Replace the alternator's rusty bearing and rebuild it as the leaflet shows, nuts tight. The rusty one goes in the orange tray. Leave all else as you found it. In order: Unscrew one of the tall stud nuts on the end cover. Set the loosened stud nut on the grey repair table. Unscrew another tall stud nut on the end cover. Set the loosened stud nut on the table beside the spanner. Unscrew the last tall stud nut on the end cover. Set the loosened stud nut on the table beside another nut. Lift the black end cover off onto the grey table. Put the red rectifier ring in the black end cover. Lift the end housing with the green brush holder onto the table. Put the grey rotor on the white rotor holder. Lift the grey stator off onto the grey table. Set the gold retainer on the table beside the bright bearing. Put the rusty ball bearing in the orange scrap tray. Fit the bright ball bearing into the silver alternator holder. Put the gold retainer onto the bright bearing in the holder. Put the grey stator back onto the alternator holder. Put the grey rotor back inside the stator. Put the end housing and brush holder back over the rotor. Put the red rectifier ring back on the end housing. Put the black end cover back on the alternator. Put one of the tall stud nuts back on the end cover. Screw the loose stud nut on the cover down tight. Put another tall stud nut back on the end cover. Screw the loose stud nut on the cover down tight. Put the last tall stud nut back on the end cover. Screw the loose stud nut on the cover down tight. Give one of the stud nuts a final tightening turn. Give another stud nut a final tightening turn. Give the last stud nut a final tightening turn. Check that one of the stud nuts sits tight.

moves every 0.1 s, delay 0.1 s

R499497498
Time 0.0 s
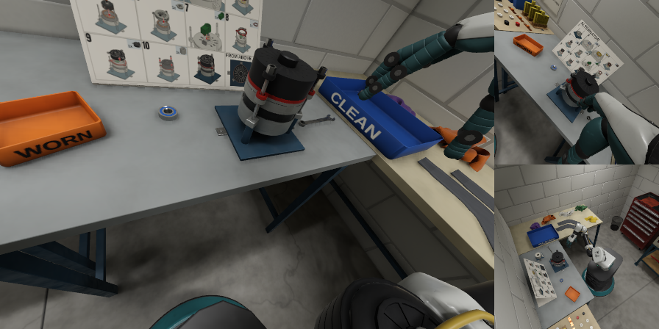C549 R558522295500600500437500578096t515488623i521606624m504606625r487607622l472604602e625531254 E459532

R499496498e500502506
R500493497e500500507
R500489497e501497510
R500485497501500500500e501494514
R499482497e501493520
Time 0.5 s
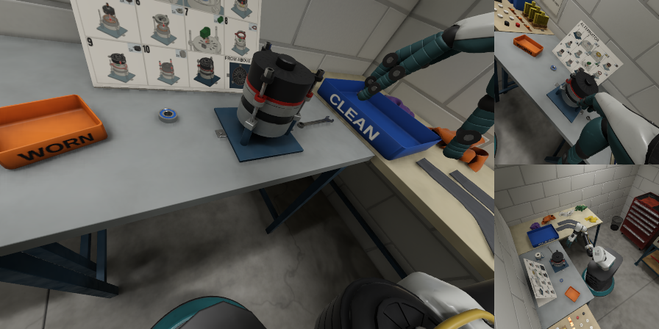C549 R558523296500600500437500577096t515488623i521606624m504606625r487607622l472604602e625532257 E459532

R499479497e499491526
R499475497500500500500e496490534
R501468494501500501500e501481516
R505460489503500502500e510466480
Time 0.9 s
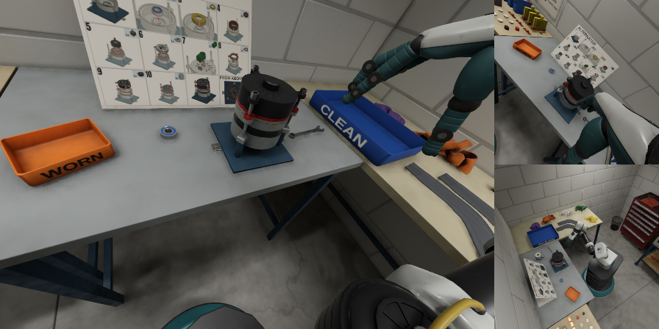C547 R553526301499600501436499577096t515488623i521606624m504606625r487607622l472604602e620538272 E459532

R510453483505500503500e516456451
R511454482505500504500e513464463
R508462486504500504500e508477489
R506468490503500503500e506483498
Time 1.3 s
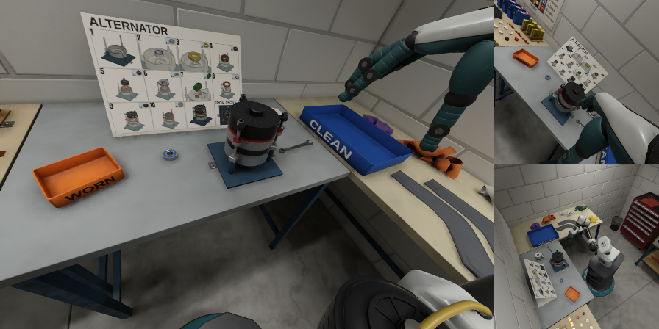C544 R552524303495600507435491576096t515488623i521606624m504606625r487607622l472604602e620537264 E459532

R506470491502500502500e505484503
R507468489503500502500e505483503
R507467488503500502500e506482500
R507466488503500503500e507479493
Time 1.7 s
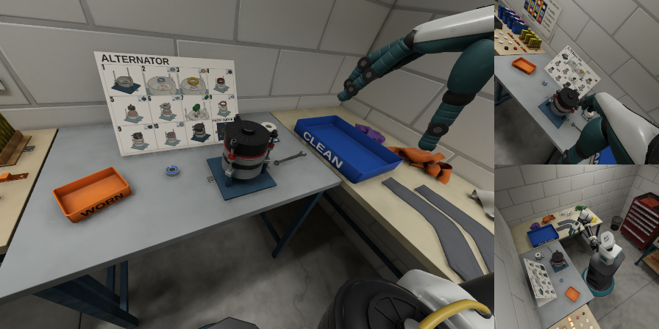C542 R550524304491599510435486575096t515488623i521606624m504606625r487607622l472604602e619541267 E459532

R506468489503500502500e506480494
R506470490503500502500e505484501
R505471490502500502500e504485504
R505472491502500502500e504485506
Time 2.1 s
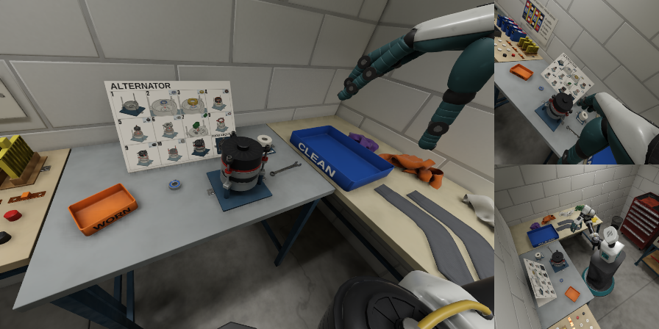C540 R549523306488598514435481574096t515488623i521606624m504606625r487607622l472604602e617544269 E459532

R505472491502500502500e504483503
R504471491502500502500e504483500
R504471491502500502500e504482501
R504472492502500501500e503483504
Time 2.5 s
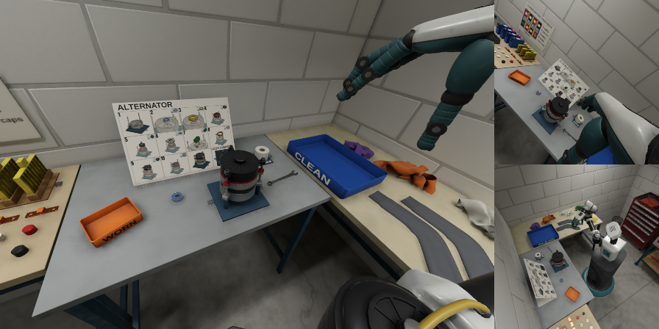C539 R548523307484597517436477573096t515488623i521606624m504606625r487607622l472604602e615546271 E459532

R504471492502500501500e504481497
R504471492502500501500e504481498
R503472492502500501500e502483506
R503471493502500502500e502483506
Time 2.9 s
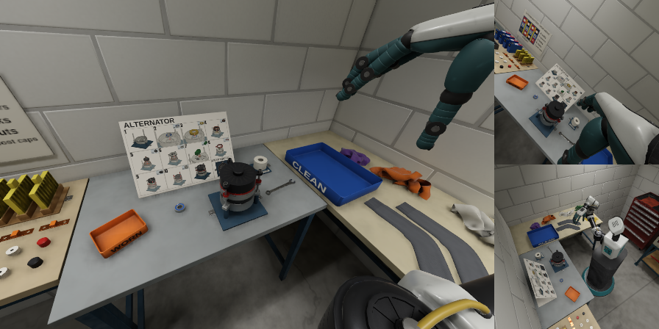C537 R547523308483597520436474572096t515488623i521606624m504606625r487607622l472604602e614548273 E459532

R502472494e502482503
R502472494501500501500e503481500
R502471493502500501500e503480498
R502473494e501483507
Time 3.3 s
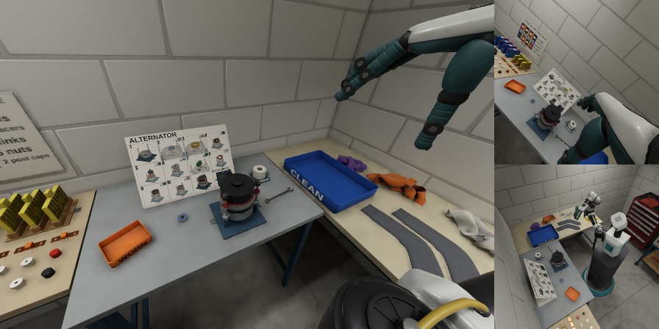C536 R546522308481596522436471571096t515488623i521606624m504606625r487607622l472604602e613550274 E459532

R502473494501500501500e501483509
R501472495501500501500e502480501
R501472495501500501500e502479498
R500473495501500501500e501481506
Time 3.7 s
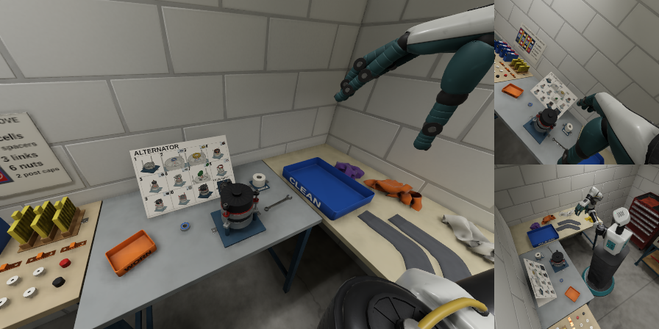C535 R546522309479595523437469571096t515488623i521606624m504606625r487607622l472604602e612551275 E459532

R500473495e500482509
R500473496501500500500e501480506
R500472497501500500500e501478501
R499473497e500480505
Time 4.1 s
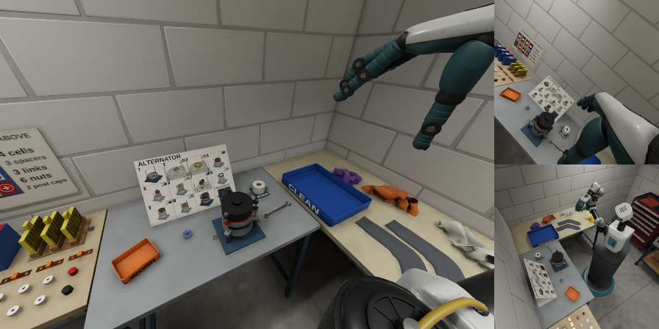C534 R545522309478594525437467570096t515488623i521606624m504606625r487607622l472604602e611552277 E459532

R499473497501500501500e500481507
R499475497e499483512
R498478498e495486524
R498482498e483491555
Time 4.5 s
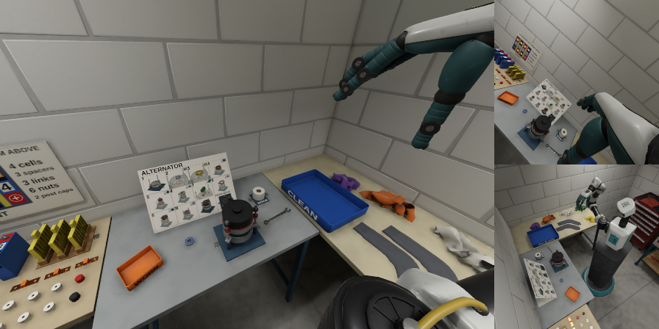C533 R545522310477594526438465570096t515488623i521606624m504606625r487607622l472604602e609554282 E459532

R497486499e485493546
R496489500e492494521
hold
R499496497
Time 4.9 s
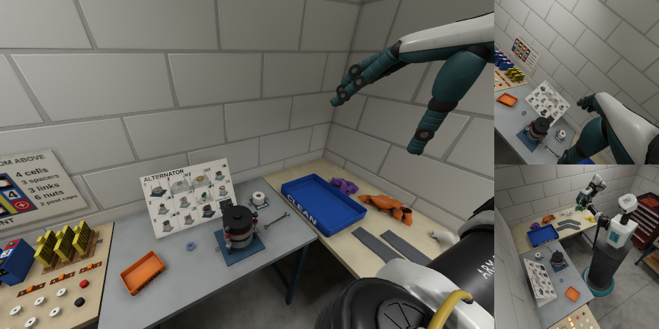C533 R544524310477594526438466570096t515488623i521606624m504606625r487607622l472604602e605557292 E459532

hold
hold
hold
hold
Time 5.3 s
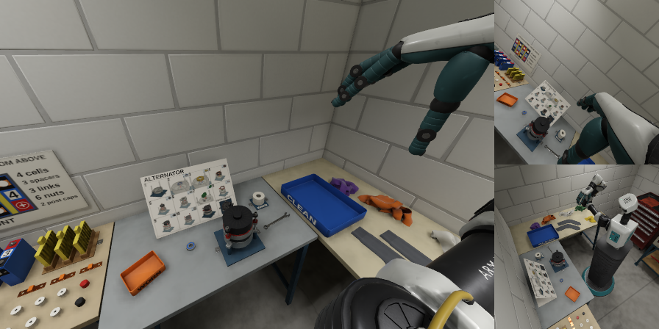C533 R545524310477594526438465570096t515488623i521606624m504606625r487607622l472604602e605558293 E459532

hold
B497498503
B494494507
B490490511
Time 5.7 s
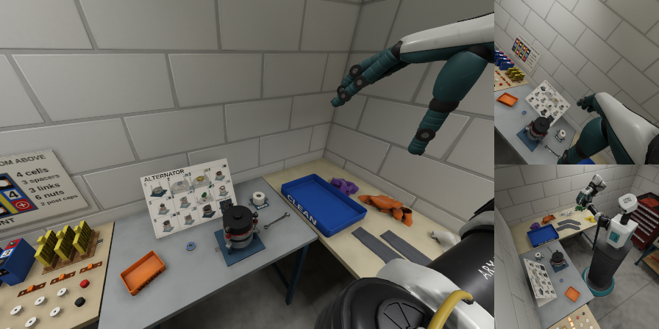C533 R545524310477594526437466570096t515488623i521606624m504606625r487607622l472604602e607558293 E459532

B486486514
B482483518
B479480522
B477478525
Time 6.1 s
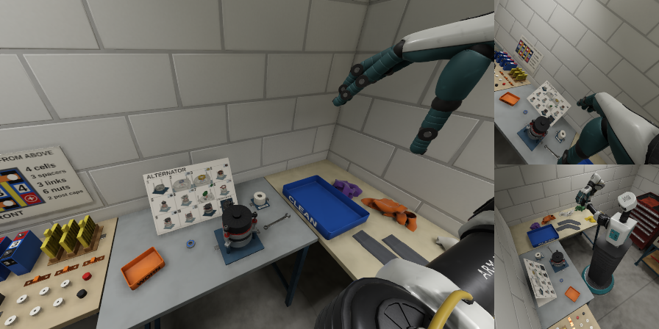C533 R545523310477594526438466570096t515488623i521606624m504606625r487607622l472604602e607558294 E459532

B476476526
B474474528
B473473529
B472472531
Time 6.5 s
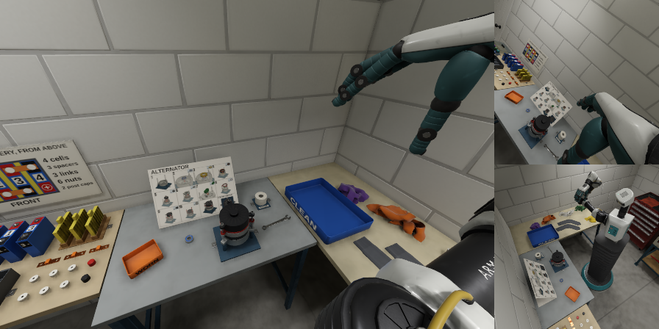C533 R545524310477594526438466570096t515488623i521606624m504606625r487607622l472604602e607558294 E459532

B472472531
B473473530
B474474528
B475476526
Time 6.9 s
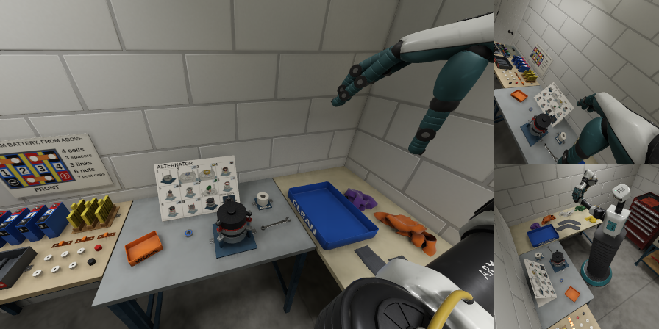C533 R545524310477594526438465570096t515488623i521606624m504606625r487607622l472604602e606557294 E459532

B477478524
B480481522
B483483519
B486486515
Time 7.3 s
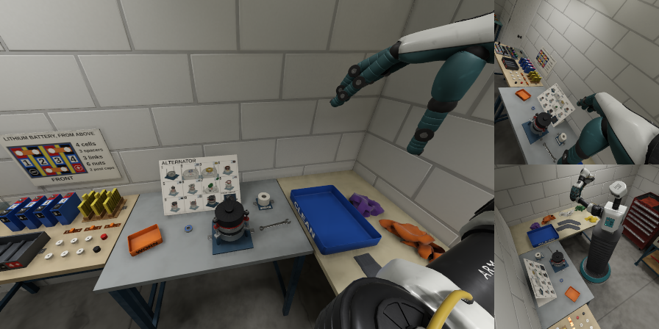C533 R544524310477594526438465570096t515488623i521606624m504606625r487607622l472604602e605557294 E459532

B490490510
B494494506
hold
hold
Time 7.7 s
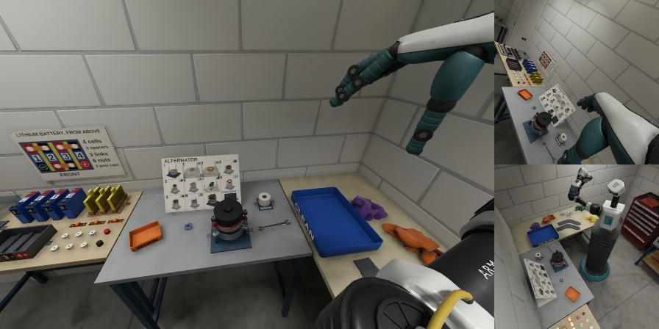C533 R544524310477594526438465570096t515488623i521606624m504606625r487607622l472604602e604557293 E459532

hold
hold
hold
hold
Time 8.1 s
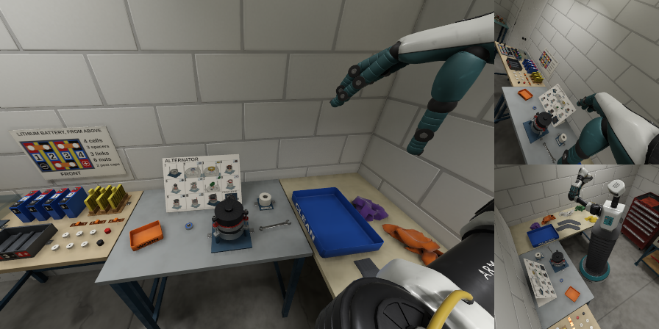C533 R545524310477594526438466570096t515488623i521606624m504606625r487607622l472604602e606558293 E459532

hold
hold
hold
E501502
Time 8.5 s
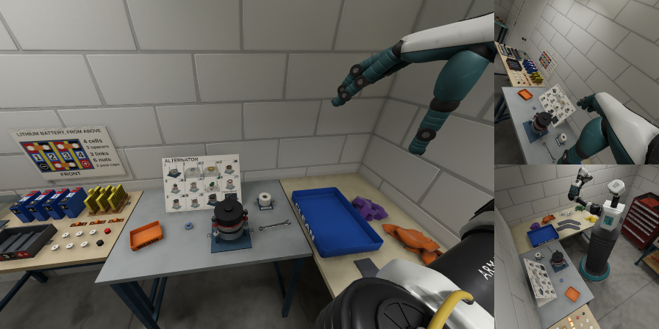C533 R545524310477594526438465570096t515488623i521606624m504606625r487607622l472604602e605558293 E459532

E507514
E515531
E519541
E515533
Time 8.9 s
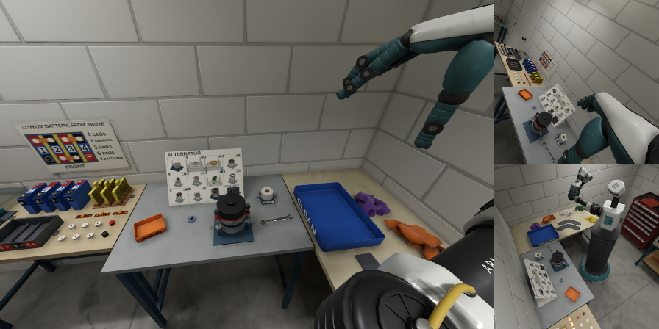C537 R548522309478594527440466572096t515488623i521606624m504606625r487607622l472604602e608556289 E461536

hold
hold
hold
hold
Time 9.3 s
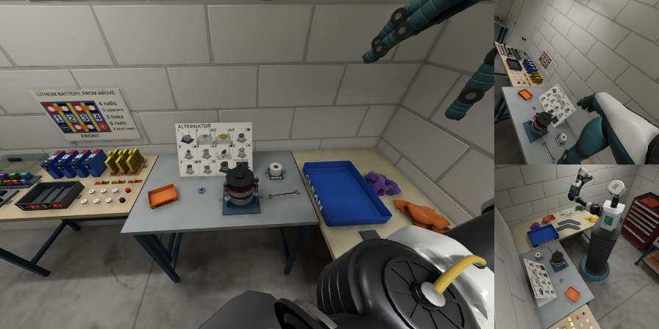C543 R551520307479594527443465575096t515488623i521606624m504606625r487607622l472604602e610554286 E463541

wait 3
Ri499500500m500495500r500499500
Ri497500500m500471496r500482501l500495503
Ri495500500m501447477r501452490l503467506
Ri495500500m502448460r502438461l507440489
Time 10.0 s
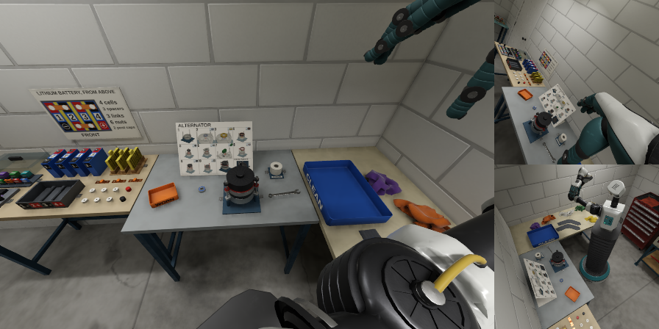C543 R551520307479594527443465575087t515488623i518605624m504575619r488584622l473594607e610554285 E463541

Rm502469456r502456449l507443460
Rm501489472l502471455
Rr501498481
Rm500499496l500501489
